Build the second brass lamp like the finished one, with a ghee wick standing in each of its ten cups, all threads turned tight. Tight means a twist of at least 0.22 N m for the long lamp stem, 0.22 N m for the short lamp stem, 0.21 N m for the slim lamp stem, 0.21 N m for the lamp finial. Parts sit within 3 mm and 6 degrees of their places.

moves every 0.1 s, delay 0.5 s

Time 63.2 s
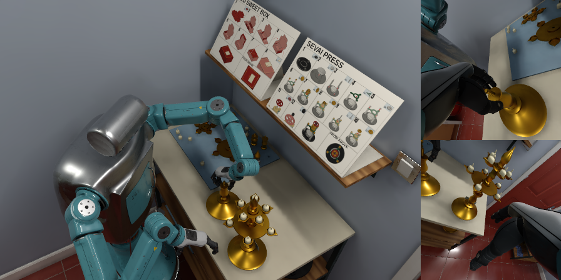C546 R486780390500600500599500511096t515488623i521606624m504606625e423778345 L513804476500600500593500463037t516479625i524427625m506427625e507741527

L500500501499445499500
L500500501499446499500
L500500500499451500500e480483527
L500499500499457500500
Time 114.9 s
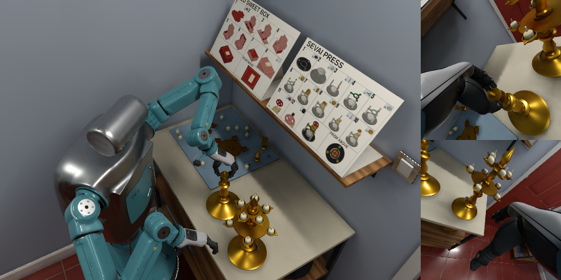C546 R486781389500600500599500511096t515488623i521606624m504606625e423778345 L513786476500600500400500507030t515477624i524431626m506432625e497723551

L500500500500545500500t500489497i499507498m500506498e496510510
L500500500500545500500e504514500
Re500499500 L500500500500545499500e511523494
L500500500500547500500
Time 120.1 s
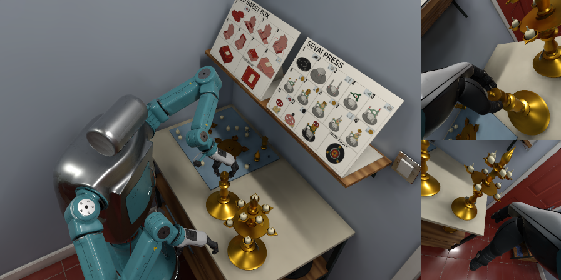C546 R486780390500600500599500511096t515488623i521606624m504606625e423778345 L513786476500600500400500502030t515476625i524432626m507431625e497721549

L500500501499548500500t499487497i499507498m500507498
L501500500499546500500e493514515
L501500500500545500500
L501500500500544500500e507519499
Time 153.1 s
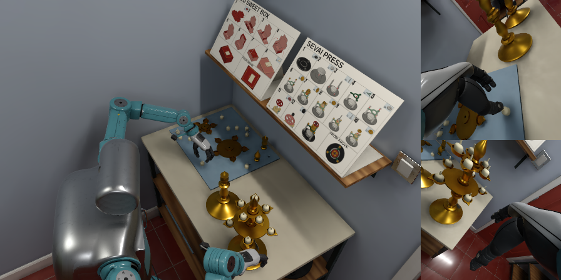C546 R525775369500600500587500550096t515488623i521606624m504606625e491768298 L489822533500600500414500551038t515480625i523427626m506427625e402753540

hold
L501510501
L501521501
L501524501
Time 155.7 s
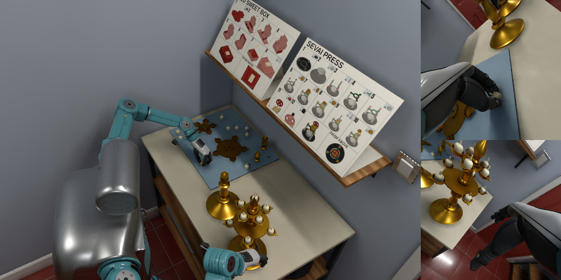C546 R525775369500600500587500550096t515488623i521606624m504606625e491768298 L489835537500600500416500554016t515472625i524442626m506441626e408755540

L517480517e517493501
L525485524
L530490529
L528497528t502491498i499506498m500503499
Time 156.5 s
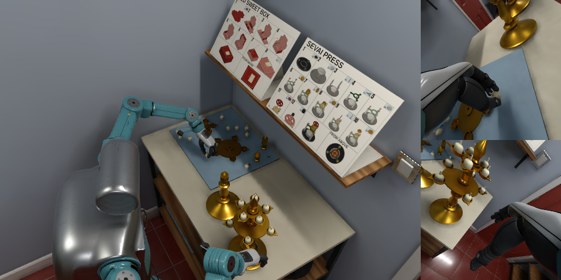C546 R525775369500600500587500550096t515488623i521606624m504606625e491768298 L498826546500600499416500554014t515470625i524442626m506440625e418753540

hold
L500501500
hold
hold
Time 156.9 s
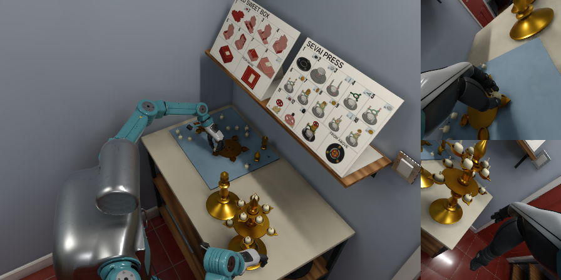C546 R525775369500600500587500550096t515488623i521606624m504606625e491768298 L506829553500600499416500554014t515469625i524442626m506440625e430756537

L501503502498500501500
L502507502496500501500t502492498i499506498m500502499e510512496
L502509501496500501500t502493498e508514495
L500509501i499505498
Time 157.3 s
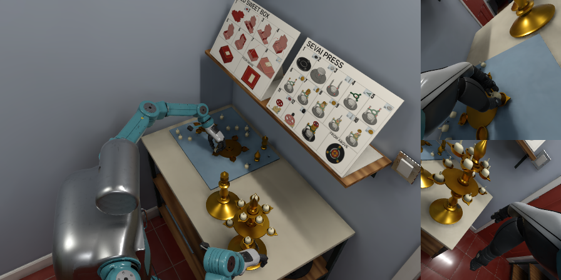C546 R525775369500600500587500550096t515488623i521606624m504606625e491768298 L506830554500600500416500554014t515470625i524442626m506440625e430756537

L500507500t502493499m500501500
L500506500t502494499
L500503500
hold
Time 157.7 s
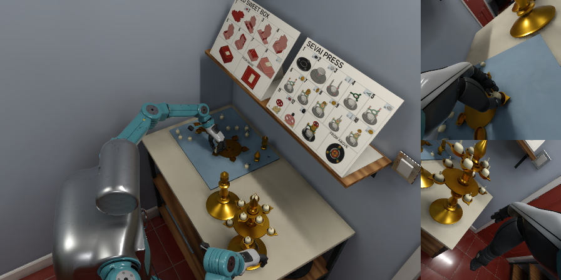C546 R525775369500600500587500550096t515488623i521606624m504606625e491768298 L507832554499600495416502554014t515470625i524442626m506440625e433760536

Li499504499
hold
hold
Lt501497499i500502499
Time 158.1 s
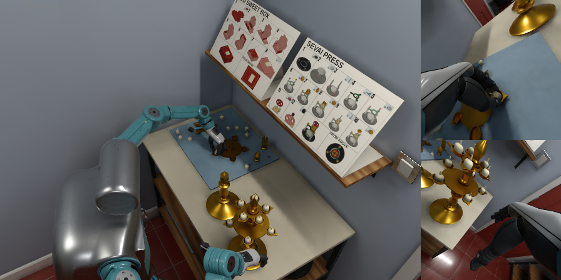C546 R525775369500600500587500550096t515488623i521606624m504606625e491768298 L507834554499600495416502554014t515470625i524442626m506440625e434762535

Lt499500500i500501500m500501500e499504500
L500499500t500501500i500499500m500499500
L500498500t500502500i500498500m500498500
L500489500t500502500i500497500m500497500
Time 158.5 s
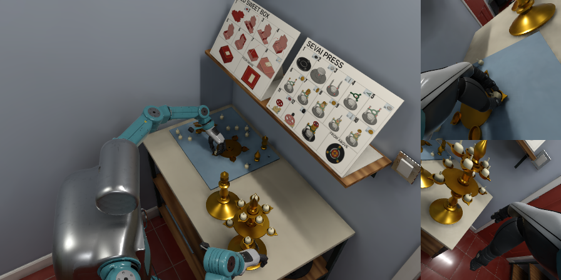C546 R525775369500600500587500550096t515488623i521606624m504606625e491768298 L507834554499600495416502554015t516470625i524442626m506440625e434762535

L499477501500499500500t500503500i500497500m500497500
L497465504500495500500t500507500i499489500m500492500
L493460508500490500500t500508500i499488499m500490500
L490467512500486500500t500505500
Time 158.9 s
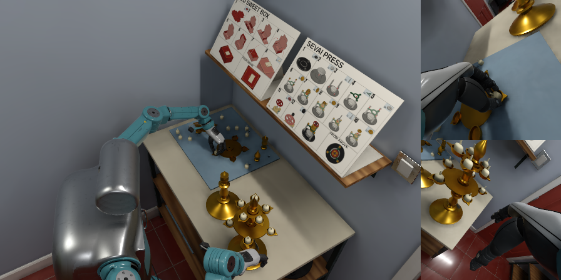C546 R525775369500600500587500550096t515488623i521606624m504606625e491768298 L507834554499600495416502554018t515472625i524440626m506439625e434763535

L487478514500483500500
L487487515500481500500i500499500
L487493515500481500500t500499500
L487496515501481500500
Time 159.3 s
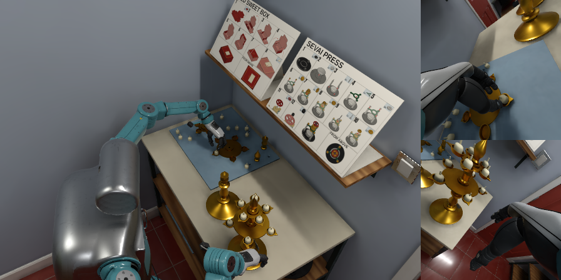C546 R525775369500600500587500550096t515488623i521606624m504606625e491768298 L505821556499600495412501547033t515478625i524431626m506431625e427756538

L487498515501481500500
L487499516501481500500
L487500515501482500500
L488500513500484500500
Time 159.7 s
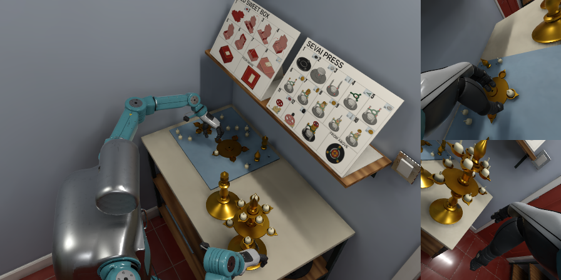C546 R525775369500600500587500550096t515488623i521606624m504606625e491768298 L500814562500600495403501522038t515480625i524427625m506427626e415753540

L490500511500486500500
L493500509500489500500
L495500506501493500500
hold
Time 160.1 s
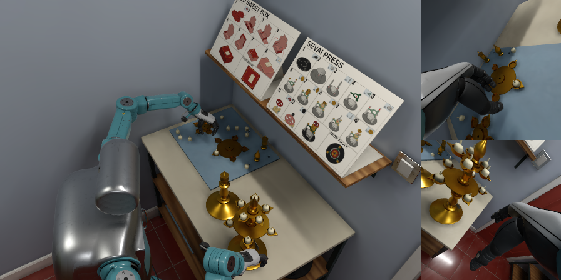C546 R525775369500600500587500550096t515488623i521606624m504606625e491768298 L494813569501600497400501495037t515479625i524427625m506427626e407753540

L499500501500499500500
hold
hold
hold
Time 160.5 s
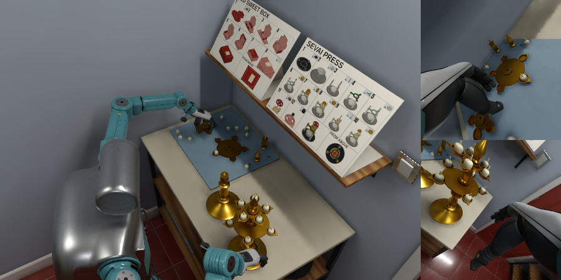C546 R525775369500600500587500550096t515488623i521606624m504606625e491768298 L491813572502600498402501478037t515479625i524427625m506427626e403753540

B501504496
B506514484
B512528469
B517540456
B521547448
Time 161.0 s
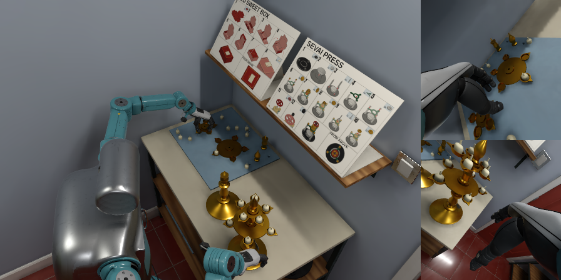C546 R525775369500600500587500550096t515488623i521606624m504606625e491768298 L491813573502600498403501477037t515479625i524427625m506427626e403753540

B522549445
B521547447
B517539455
B512528468
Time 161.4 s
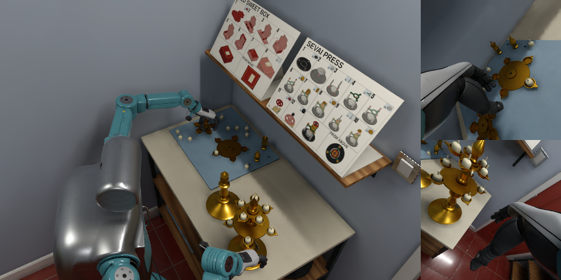C546 R524775370500600500590500544096t515488623i521606624m504606625e483768303 L504813575502600498401501484037t515479625i524427625m506427626e417753551

B506514484
hold
hold
hold
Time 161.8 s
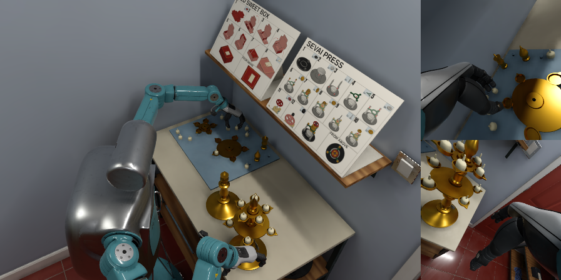C546 R523775373500600500596500528096t515488623i521606624m504606625e472768313 L537814579501600497400501501037t515479625i524427625m506427626e446753569

hold
hold
hold
L500500501
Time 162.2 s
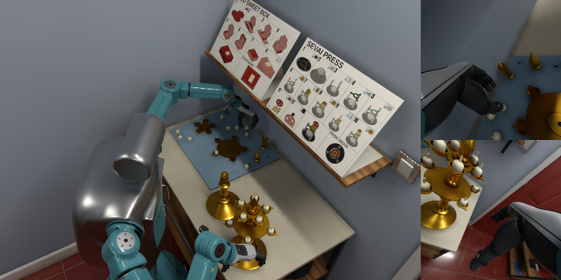C546 R522775373500600500597500524096t515488623i521606624m504606625e470768315 L545813579501600497400501505037t515479625i524427625m506427626e452753571

L498503505500497500500
L496505510500493500500
L492508516501489500500
L491510520501486500500
L490512522501484501500
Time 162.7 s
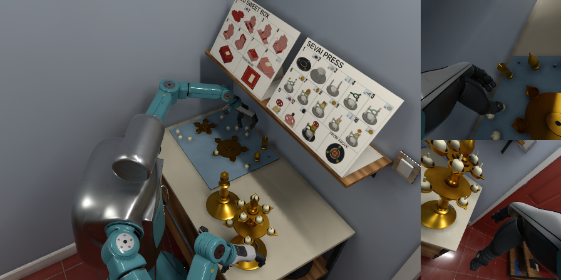C546 R522775373500600500597500524096t515488623i521606624m504606625e470768315 L545813578501600497400501505037t515479625i524427625m506427626e451753571

L490512524501484501500
L489511524501484500500
L490511523501484500500
L492510520501486500500
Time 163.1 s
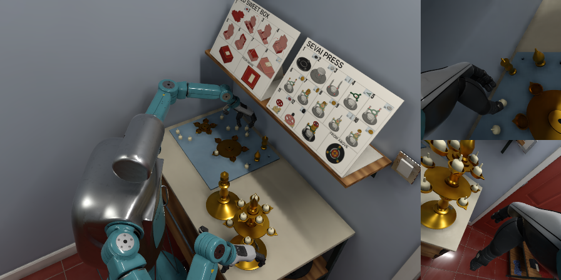C546 R522775373500600500597500524096t515488623i521606624m504606625e470768315 L543816584501600498400501493037t515479625i524427625m506427626e449753571

L493509517501489501500
L494506512500492501500
L496503508500494500500
hold
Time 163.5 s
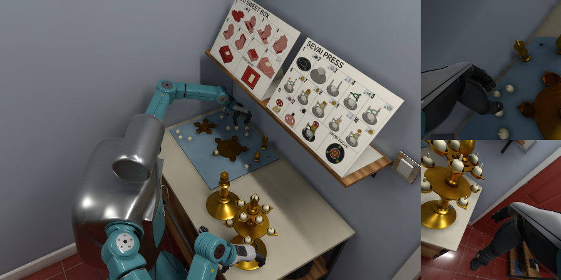C546 R522775373500600500597500524096t515488623i521606624m504606625e470768315 L539821594501600499405501469037t515479625i524427625m506427626e447754572

L500501501
hold
hold
hold
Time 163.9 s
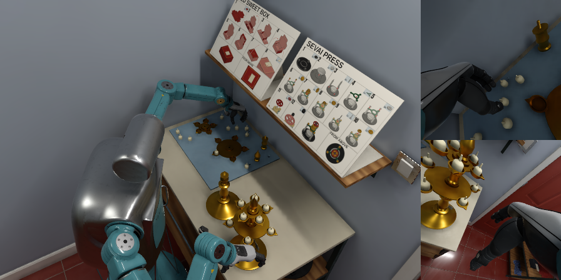C546 R522775373500600500597500524096t515488623i521606624m504606625e470768315 L536824600500600499411500455037t515479625i524427625m506427626e447754572

L500511499
L500521499
L500523500
L500519500
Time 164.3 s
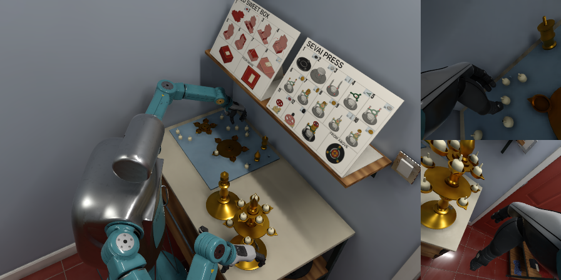C546 R522775373500600500597500524096t515488623i521606624m504606625e470768315 L536825601500600500411500454037t515479625i524427625m506427626e447754572

L500513500
L500509500
L500505500
hold
